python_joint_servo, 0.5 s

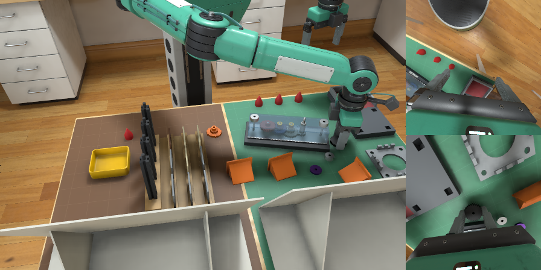R joints 89 -8 -104 46 -81 79 -2, 702 108 14, 0 0 -100, 82 -57 0, 40. L joints 91 54 -80 126 97 -98 73, 451 218 153, 0 0 -100, 0 100 0, 110. Torso joints 521. Camera 1158 -494 673, -67 29 -68, 43 90 -5
right.servo_j([1.557, -0.142, -1.820, 0.800, -1.412, 1.379, -0.033])
right.gripper.move(0.040)
left.servo_j([1.591, 0.939, -1.403, 2.207, 1.689, -1.712, 1.278])
left.gripper.move(0.110)
torso.move(0.521)

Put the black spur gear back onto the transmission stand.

right.servo_j([1.625, -0.134, -1.787, 0.818, -1.384, 1.444, -0.028])
right.gripper.move(0.030)
